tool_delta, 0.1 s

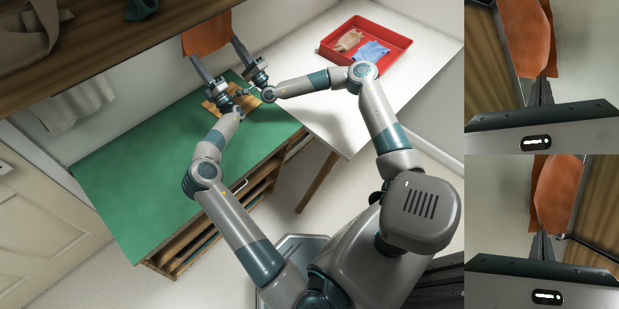R 10 638 928, -57 -52 63, 35 -85 -38, 2. L -140 628 802, -57 -52 63, -35 86 38, 2. Base. Camera 903, 0 85 52, 100 0 0

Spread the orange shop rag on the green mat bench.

R499530482508500500498 L500472481491500500498 B500500500
